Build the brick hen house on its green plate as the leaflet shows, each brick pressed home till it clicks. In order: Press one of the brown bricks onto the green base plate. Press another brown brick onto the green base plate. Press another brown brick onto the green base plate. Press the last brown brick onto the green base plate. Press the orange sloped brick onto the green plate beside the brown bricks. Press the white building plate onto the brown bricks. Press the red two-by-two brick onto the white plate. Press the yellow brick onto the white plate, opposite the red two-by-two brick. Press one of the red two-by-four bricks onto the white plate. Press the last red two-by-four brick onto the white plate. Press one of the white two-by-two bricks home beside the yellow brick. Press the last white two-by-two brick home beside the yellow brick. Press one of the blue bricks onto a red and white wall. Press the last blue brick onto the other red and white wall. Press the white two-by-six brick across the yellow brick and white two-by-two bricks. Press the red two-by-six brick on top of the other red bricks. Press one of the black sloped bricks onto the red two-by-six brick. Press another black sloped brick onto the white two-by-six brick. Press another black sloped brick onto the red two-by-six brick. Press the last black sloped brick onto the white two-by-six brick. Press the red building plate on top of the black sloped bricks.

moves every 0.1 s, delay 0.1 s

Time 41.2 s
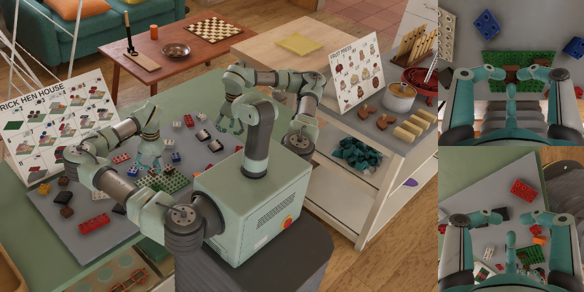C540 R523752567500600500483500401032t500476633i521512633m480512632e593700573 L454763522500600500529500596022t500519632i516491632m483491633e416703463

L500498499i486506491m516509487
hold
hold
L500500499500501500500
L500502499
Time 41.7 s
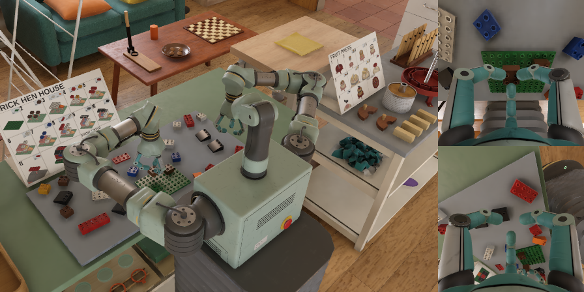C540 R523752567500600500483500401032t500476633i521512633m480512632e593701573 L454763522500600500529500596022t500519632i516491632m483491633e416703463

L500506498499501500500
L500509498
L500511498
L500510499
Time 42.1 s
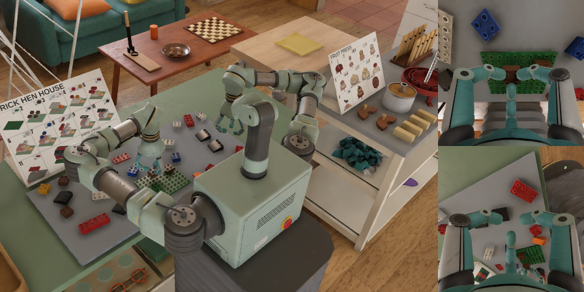C540 R523752567500600500483500401032t500476633i521512633m480512632e593701573 L454765522500600499530501595022t500519632i516491632m483491633e416704464

L500508499
L500505499
hold
hold
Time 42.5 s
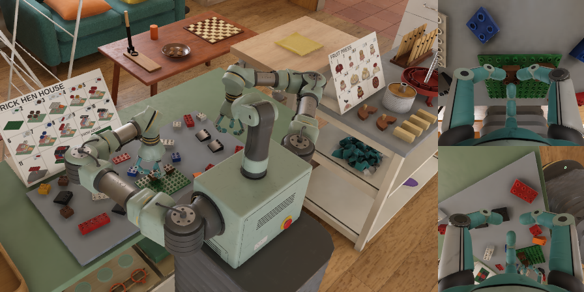C540 R523752567500600500483500401032t500476633i521512633m480512632e593701573 L454768522500600499530501595022t500519632i516491632m483491633e416706464

L500499498
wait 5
L500499499501500501500
L500500499
hold
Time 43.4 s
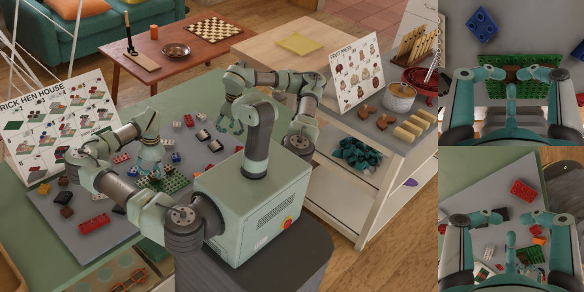C540 R523752567500600500483500401032t500476633i521512633m480512632e593701573 L454769522500600499530501595022t500519632i516491632m483491633e416706464

L500501499
hold
L500501498
L500501498t500491495i487506492m516509486
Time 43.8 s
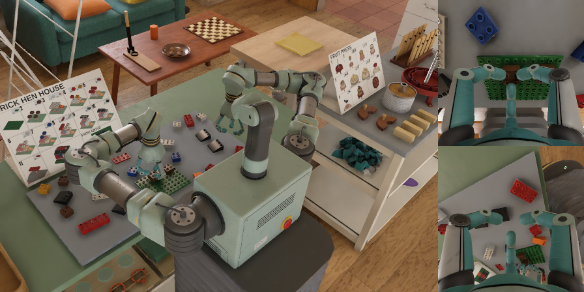C540 R523752567500600500483500401032t500476633i521512633m480512632e593701573 L454769523499600500530500595022t500519632i516491632m483491633e416707464

L500505498
L500509498
L500511498
L500512498
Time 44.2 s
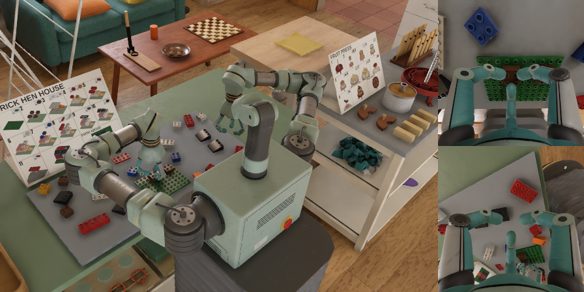C540 R523752567500600500483500401032t500476633i521512633m480512632e593701573 L454770523499600500530500595022t500520632i517491632m483491632e416707464

L500512498
L500512498t500491495i486508491m515508491
L500512498
hold
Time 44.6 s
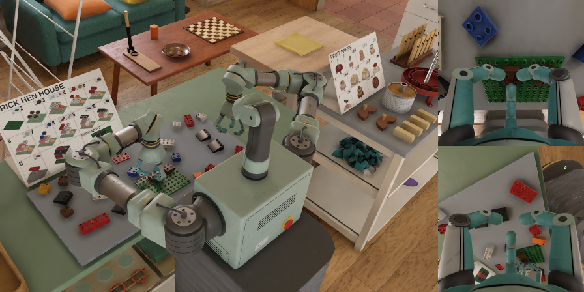C540 R524752567500600500483500401032t500476633i521512633m480512632e593701573 L454771523499600501530499595023t500519631i517491631m483490632e416708464

L500509498
L500506498
L500503498
L500500498
L500500498
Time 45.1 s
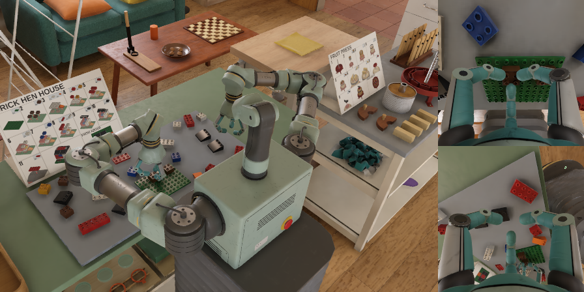C540 R523752567500600500483500401032t500476633i521512633m480512632e593701573 L454771523499600500530500595023t500519631i517491631m483490632e416708464

L500500498
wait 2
Lt500495497i492504495m508504495
Lt500500499i499500500m501500500
Lt500502500i501499500m499499500
Lt500503500i503498500m497498500
Lt500504500m497498500
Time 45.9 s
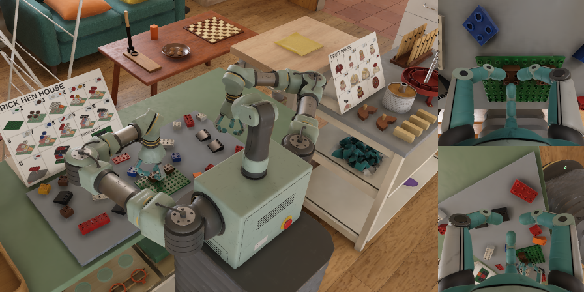C540 R523752567500600500483500401032t500476633i521512633m480512632e593701573 L454771522499600500530500595023t500520631i517491632m483491633e416707464

Lt500502500
Lm497498501
hold
L500498498m497498501
L500497499
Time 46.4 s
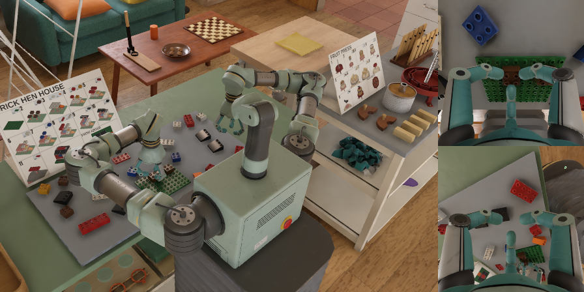C540 R523752567500600500483500401032t500476633i521512633m480512632e593701573 L454771522499600500530500595029t500523631i520489632m481489632e416707464

L499493498
L498486498
L491481493t500501501i501499501
L480479485500498500500m501500500
